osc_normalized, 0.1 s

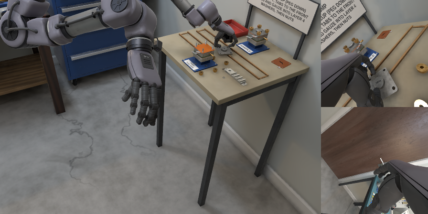R 339 -368 291, -13 -48 -87, 90 -42 10, 96, tips 15 -12 123, 26 105 124, 5 106 125, -16 106 122, -40 102 103. L 270 480 28, 2 1 -100, -75 -66 -2, 20, tips 16 -22 109, 23 -71 109, 5 -44 74, -11 -40 66, -27 -38 59. Base. Camera 670 -828 797, -37 65 -66, 85 52 3

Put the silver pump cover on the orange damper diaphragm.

[0.000, 0.000, 0.000, 0.000, 0.000, 0.000, -1.00, 0.000, 0.000, 0.000, 0.000, 0.000, 0.000, 0.000, 0.000, 0.000, 0.000, 0.000, 0.000, 0.000, 0.000, 0.000, -0.004, -0.003, -0.020, -0.006, 0.013, 0.001, 0.57, 0.000, 0.000, 0.000, 0.000, 0.000, 0.000, 0.000, 0.000, 0.000, 0.000, 0.000, 0.000, 0.000, 0.000, 0.000, 0.000, 0.000, 0.000]
